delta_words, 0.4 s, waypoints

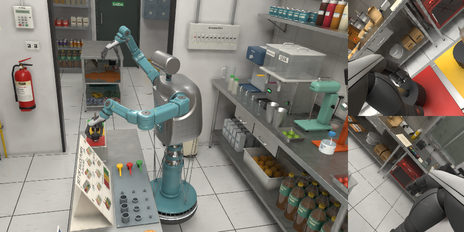R -430 553 2129, 0 100 0, -94 0 -34, 96, tips 15 -12 123, 21 106 124, 4 106 125. L -420 890 1546, 2 100 -5, 94 0 34, 45, tips 16 -13 124, 24 -73 126, 7 -73 125. Base. Camera 1039, 3 42 91, 100 -8 0

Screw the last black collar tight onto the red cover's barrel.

R right 0 L left 3 up 4 near 11 tipaway 3 tipleft 1 open 13t499508500i499488500m500488500 B500500500
